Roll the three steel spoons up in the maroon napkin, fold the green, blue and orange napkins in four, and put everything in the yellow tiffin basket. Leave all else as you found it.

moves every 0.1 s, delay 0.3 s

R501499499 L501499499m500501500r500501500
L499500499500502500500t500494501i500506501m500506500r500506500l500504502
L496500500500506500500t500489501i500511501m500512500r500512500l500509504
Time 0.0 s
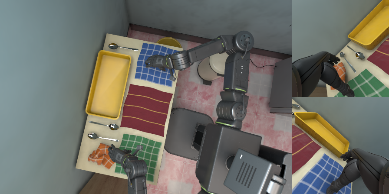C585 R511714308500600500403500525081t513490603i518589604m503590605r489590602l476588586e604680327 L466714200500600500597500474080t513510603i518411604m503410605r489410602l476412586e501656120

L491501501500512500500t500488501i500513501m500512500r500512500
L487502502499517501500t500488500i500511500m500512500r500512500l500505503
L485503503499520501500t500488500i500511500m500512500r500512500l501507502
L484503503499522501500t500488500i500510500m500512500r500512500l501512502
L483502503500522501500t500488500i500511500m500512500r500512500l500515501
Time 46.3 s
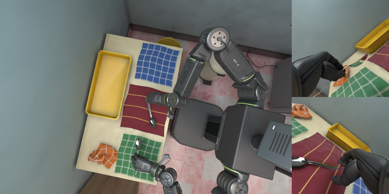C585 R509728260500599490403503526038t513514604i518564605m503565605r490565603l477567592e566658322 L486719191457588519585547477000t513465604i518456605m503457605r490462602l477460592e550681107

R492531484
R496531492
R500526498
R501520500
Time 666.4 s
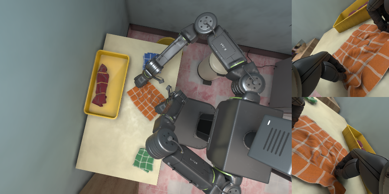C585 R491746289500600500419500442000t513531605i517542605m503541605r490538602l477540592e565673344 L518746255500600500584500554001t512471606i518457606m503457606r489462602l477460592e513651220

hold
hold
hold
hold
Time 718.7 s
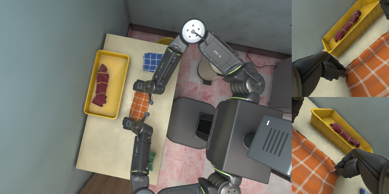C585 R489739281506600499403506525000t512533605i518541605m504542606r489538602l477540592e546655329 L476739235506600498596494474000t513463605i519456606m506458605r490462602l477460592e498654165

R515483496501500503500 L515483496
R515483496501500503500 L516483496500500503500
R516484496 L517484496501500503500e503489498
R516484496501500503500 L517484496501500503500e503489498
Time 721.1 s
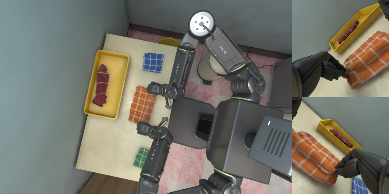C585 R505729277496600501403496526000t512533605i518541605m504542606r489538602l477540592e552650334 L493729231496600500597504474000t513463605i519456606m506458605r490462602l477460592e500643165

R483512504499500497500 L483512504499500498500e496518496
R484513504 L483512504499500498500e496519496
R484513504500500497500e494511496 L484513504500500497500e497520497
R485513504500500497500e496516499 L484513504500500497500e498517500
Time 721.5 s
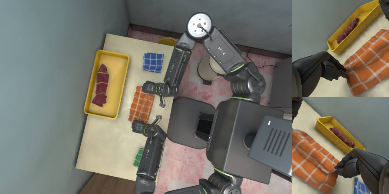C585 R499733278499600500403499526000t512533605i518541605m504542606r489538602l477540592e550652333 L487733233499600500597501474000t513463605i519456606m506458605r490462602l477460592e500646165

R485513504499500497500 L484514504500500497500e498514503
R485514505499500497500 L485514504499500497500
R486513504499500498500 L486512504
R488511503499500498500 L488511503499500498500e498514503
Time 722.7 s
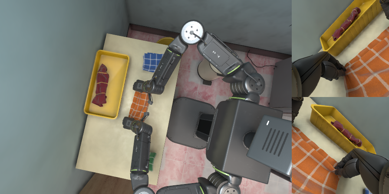C585 R488743281507600498403507525000t512533605i518541605m504542606r489538602l477540592e546660330 L475743236507600498596493474000t513463605i519456606m506458605r490462602l477460592e498659165

R500498500 L500498500
R499496500 L499497500500500501500
R497494501501500501500 L497495501
R495494501501500502500 L495494501501500502500
R494496501501500503500 L493496502501500502500
R493500501 L493499502501500503500
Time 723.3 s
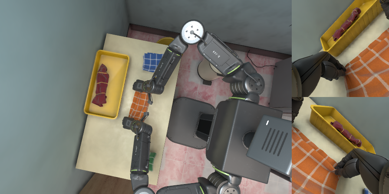C585 R488743281506600498403507525000t512533605i518541605m504542606r489538602l477540592e547660330 L475743236507600498596493474000t513463605i519456606m506458605r490462602l477460592e498659165

R496504501500500503500 L496503501501500503500
R500506500 L500506500501500503500
R504507499501500503500 L504507499
R505506498 L505507498501500502500
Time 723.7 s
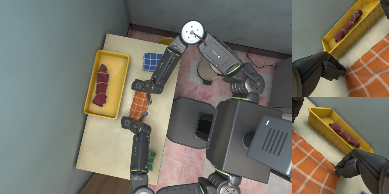C585 R486742282504600499403504525000t512533605i518541605m504542606r489538602l477540592e546659330 L473742236504600499597496474000t513463605i519456606m506458605r490462602l477460592e498658165

R505505498501500502500 L505505498500500502500
R504503499500500502500 L504504498500500502500
R503502499 L503502499
hold
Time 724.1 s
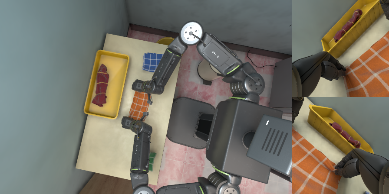C585 R486744282501600500403501525000t512533605i518541605m504542606r489538602l477540592e546661330 L473744236502600500597498474000t513463605i519456606m506458605r490462602l477460592e498660165

hold
hold
Rt505533483i497483491 Lt504469484
R500499500t503522490i499492496m500497497r500506501l499505501 L500499500t503480491i497509496m498503498r499494501l498495501
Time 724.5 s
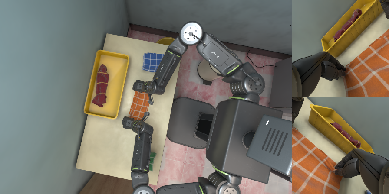C585 R487745281500600500403500525000t512533605i518541605m504542606r489538602l477540592e547663330 L474745236500600499597500474000t513463605i519456606m506458605r490462602l477460592e498661165

R499499501t501501497i499508500m499511500r498516501l498514502 L499499500t501503498i499493500m498490500r499487501l497484501
Rt500484500i499517501m499519500r500522500l499524500 L498499501t500519500i499484500m499483501r499480501l499480500
R498499500t501480500i499518500m500516500r500515499l500518499 Lt501523500i499483499m499480500r500480500l502482499
R498499500i499516499m500512499r502507499l501509499 L498499500t500519500i499487499r501489499
Rt500493500i500507500r501505499l502504499 L499499500t500508499i500495499r501494499l501495499
R499499500t500499500m500502500 L498499500t500502500m500499500
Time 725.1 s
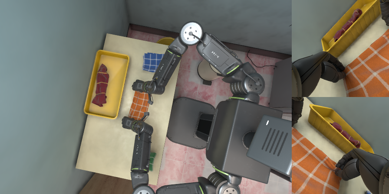C585 R486745282500600500403500525015t512527604i518552606m503555606r488556603l475558593e547663330 L473745236500600499597500474013t513472605i518446606m504446606r489446603l475443593e498661165

R499499500r500503500 Lr500499500l500499500
R499499500 L499499500
R499499500
L500499500
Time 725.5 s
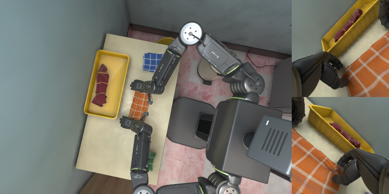C585 R486745282500600500403500525035t513516605i518563606m503563605r489562602l477564592e546663330 L473745236500600499597500474034t513485604i518438605m503437605r489437602l477436592e498661165

R500499500
hold
hold
R501493500 L501493500
R501487500 L501487500e501489499
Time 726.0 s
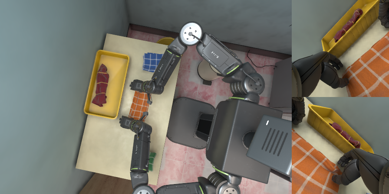C585 R485745282500600500403500525034t513516605i518563606m503562605r489563602l477564592e546663330 L472745237500600499597500474034t513484604i518438605m503438605r489437602l477435592e498661165

R501481500e501486500 L501481500
R501480500 L501480499
R501479499 L500479499
R501481499 L500481499
R500486499 L501486500
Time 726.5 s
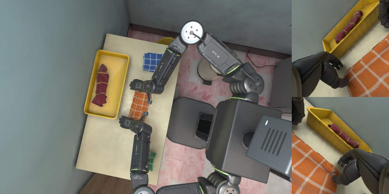C585 R485742282500600500403500525034t513516605i518563606m503562605r489563602l477564592e547661331 L472742237500600500597500474034t513484604i518438605m503438605r489437602l477435592e498659165

R501492500
hold
hold
hold
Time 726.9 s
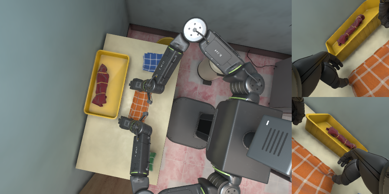C585 R485736282500600500403500525034t513516605i518563606m503562605r489563602l477564592e548656331 L472736237500600500597500474034t513484604i518438605m503438605r489437602l477435592e499655164

R501498500501496500500t500498500i500502499m500502500r500502500l500502500 L503498499500504500500t500503500i500497500m500497500r500497500l500497500
R500497500501491500500t500492500i500507499m500508500r500508500l500508500 L506497499500509500500t500508500i500491500m500491500r500491500l500491500
R500495500500485500500t500489500i500511500m500511500r500511500l500511500 L510495498500515500500t500510500i500490500m500489500r500490500l500490500
R500494499500480500500 L513494498500520500500
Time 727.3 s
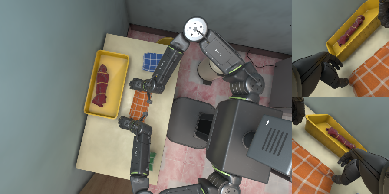C585 R485735282500600500403500525034t513516605i518563606m503562605r489563602l477564592e548656331 L472735237500600499597500474034t513484604i518438605m503438605r489437602l477435592e499654164

R500493500500478500500i500504500 L515493498501523500500
R500493500500476500500 L515493498501524500500m500499500
R499493500500476500500e511497509 L515493498501524500500r500499500
R500494499500476500500e509497507 L515494498500524500500
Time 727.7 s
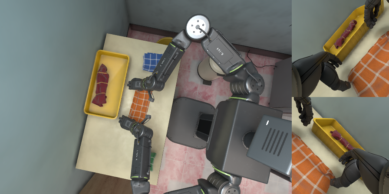C585 R485734282500600500400500509055t513506605i518573606m503573605r489574602l477576591e550655333 L475734236500600499591500458054t513494605i518427605m503427605r489427602l476425592e499653161

R500494499500476500500e508500506 L515494498500524500500e505496483
R500494499499476500500e507500505 L515494498500525500500e504498487
R500494498499475500500e504503505 L514494499500525500500e505500485
R499494498499475501500e504503503 L514494500500525500500e503500490
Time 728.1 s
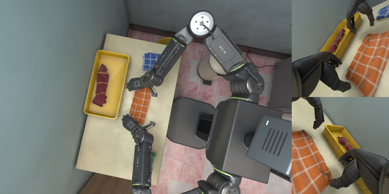C585 R484732282500600501401500485056t513505605i518573605m503574605r489574602l477576591e553654335 L479732236500600500578500438055t513495604i518427605m503426605r489426602l477425592e501651155

R499495497500475501500e500501500 L514496501500524500500e503500490
R499496496500476501500 L514497502500524500500e502500494
R499497495500476501500 L514498502501524500500e501501498
R500498493500476501500 L513498503501525500500e500502500
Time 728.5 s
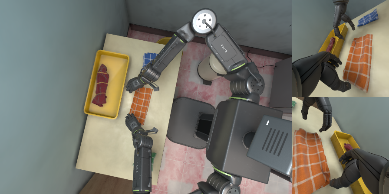C585 R484730282501600500411500455056t513505605i518573605m503574605r489574602l477576591e555654337 L484730236500600499555500417055t513495604i518427605m503426605r489426602l477425592e503651150

R500499492500476501500 L513499504501525500500e499503501
R500500490500475500500 L512500506500525500500e498507501
R500501489500475500500 L512501507500524500500
R500502488500475500500 L512502508500524500500
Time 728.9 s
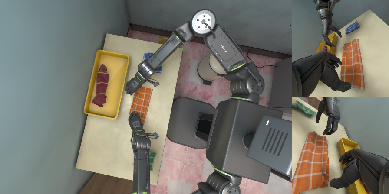C585 R483729280500600500426500433056t513505605i518573605m503574605r489574602l477576591e555654337 L488729236500600500531500405055t513495604i518427605m503426605r489426602l477425592e503651148

R500503485499475501500 L512503510500524500500
R499504483499476501500 L513504513501525500500
R497506476499477500500 L515507520501523500500
R495508471500480500500e477515477 L515509527501520500500
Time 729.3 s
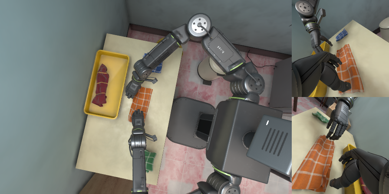C585 R483730277500600500447500415056t513505605i518573605m503574605r489574602l477576591e553661336 L492730239500600500504500400055t513495604i518427605m503426605r489426602l477425592e502653149

R494509468500485500500e476510475 L514510531501514500500
R494510469 L512509530e492510533
R495508474 L510508525e495505527
R496506480 L507505519500501500500e496503523
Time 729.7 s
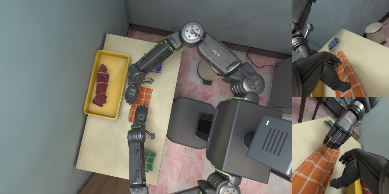C585 R482732269500600499470499405056t513505605i518573605m503574605r489574602l477576591e548667331 L496732246500600500479500402055t513495604i518427605m503426605r489426602l477425592e500659154

R498504488 L505504512
hold
hold
hold
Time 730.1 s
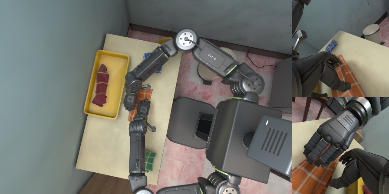C585 R480735261500600499474499403056t513505605i518573605m503574605r489574602l477576591e542669325 L499735254500600501475501403055t513495604i518427605m503426605r489426602l477425592e498662163

hold
R502504499 L502505499
R503510499 L502510499
R504515499 L502515499
R504516499 L501516500
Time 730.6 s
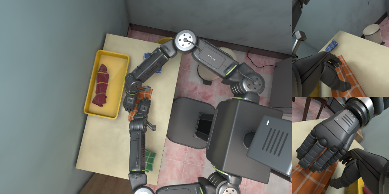C585 R480735260500600499474499403056t513505605i518573605m503574605r489574602l477576591e541669324 L499735255500600501475501403055t513495604i518427605m503426605r489426602l477425592e498662165

R504517499 L501516500
R503516499 L502517500
R502517500 L502517499
R501516500 L501516499
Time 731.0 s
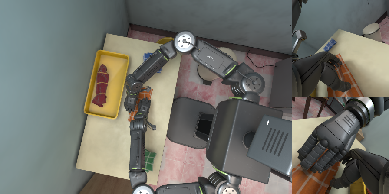C585 R480740260500600499474499403056t513505605i518573605m503574605r489574602l477576591e541671324 L499740255500600501475501403055t513495604i518427605m503426605r489426602l477425592e498664166

R501511500 L501511499
hold
hold
L501501500
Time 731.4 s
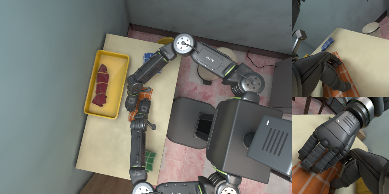C585 R481746260500600499474499403056t513505605i518573605m503574605r489574602l477576591e541675323 L499745254500600501475501403055t513495604i518427605m503426605r489426602l477425592e498668166

Rt500501500
hold
Rt500506500i500495500m500495500r500495500l500495500 Lt500495500i500506500m500505500r500504500l500504500
hold
Ri500495500m500495500r500495500l500496500 Lt500495500i500505500r500505500l500504500
Rt500506500i500495500m500495500r500495500l500495500 Lt500495500i500505500m500505500r500505500l500504500
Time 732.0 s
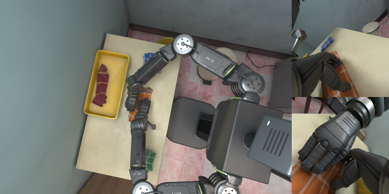C585 R481746260500600500474499403056t513505604i518573605m503574605r489574602l477576591e541675322 L499746255500600501475501403056t512495604i518427605m503427605r489426602l477425592e498669167

Ri500495500m500495500r500495500l500495500 Lt500495500i500505500m500505500r500505500l500504500
Ri500495500m500495500r500495500l500495500 Lt500495500i500505500r500505500l500504500
Rt500506500i500495500m500495500r500495500l500495500 Lt500495500i500505500m500504500r500505500l500504500
Ri500495500m500495500r500495500l500495500 Lt501495500i500505500m500504500r500505500l500504500
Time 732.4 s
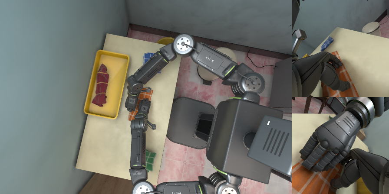C585 R481746260500600499474499403048t512507604i518568605m503568605r489568602l477569592e541675322 L499746255500600500475500403047t512492604i518434605m503432605r489432602l477431592e498669167

Rt500506500i500495500m500495500r500495500l500495500 Lt501495500i500505500m500504500r500506500l500504500
Rt500506500i500495500m500495500r500495500l500495500 Lt500495500i500505500m500504500r500506500l500504500
Ri500495500m500495500r500495500l500495500 Lt500495500i500505500m500504500r500506500l500505500
Rt501506500i500495500m500495500r500495500l500495500 Lt500495500i500505500m500504500r500506500l500505500
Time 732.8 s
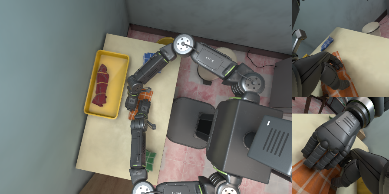C585 R481746260500600499474499403039t512510604i518563605m503561605r489562602l477562592e541675323 L499746255500600500475500403038t512489604i518440605m503437605r489438602l477436592e498669167

Rt501506500i500495500m500495500r500495500l500495500 Lt500495500i500505500m500504500r500506500l500505500
Rt500506500i500495500m500495500r500495500l500495500 Lt500495500i500505500m500504500r500506500l500505500
Rt500506500i500494500m500495500r500495500l500495500 Lt500494500i500505500m500504500r500506500l500506500
Rt500506500i500494500m500495500r500495500l500495500 Lt501494500i500505500m500504500r500506500l501506500
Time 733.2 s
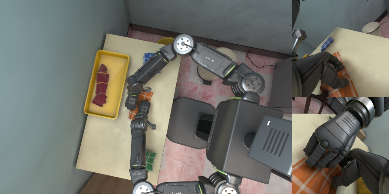C585 R481746260500600499474499403030t512513604i518557605m503555605r489555602l477556592e541675323 L499746255500600500475500403028t512485604i518445605m503442605r489445603l476442592e498669167

Rt500507500i500494500m500495500r500495500l500495500 Lt501494500i500506500m500504500r500506499l501506500
Rt500507500i500494500m500494500r500495500l500495500 Lt500494500i500506500m500504501r500506499l500506500
Rt500507500i500493500m500494500r500495500l500495500 Lt500494500i500506500m500504501r500506500l500506500
Rt500507500i500493499m500494500r500494500l500494500 Lt500494500i500506499m500505500r500505500l500506500
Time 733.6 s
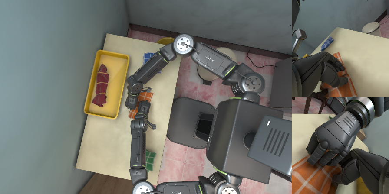C585 R481746260500600499474499403019t512518605i518551606m503549606r489549602l477550592e541675323 L499746255500600500475500403018t512480605i518451606m503447605r489453603l477449592e498669167

Rt500507500i500492498m500494500r500494500l500495500 Lt500493500i500506498m500506500l500506500
Rt500508499 Lt500493500m500506500
Rt501515496i499493497m500496498 Lt501497499m500506500
Rt503526490i498487494m501493496 Lm500506499
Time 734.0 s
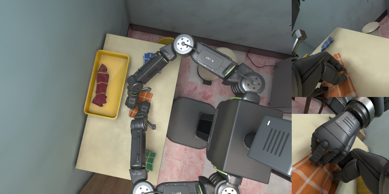C585 R481746260500600499474499403007t512524605i518544606m503542606r489543603l476543592e541675323 L499746255500600501475501403007t512475605i518457606m503452606r489460603l477456592e498669167

Rt504534484i497482491m501491494 Lt501489497i499502499m500502498
Lt503477493i498507497m501504497
Lt504468486i498513494m501506496
Lt505468485i498515493m501508496
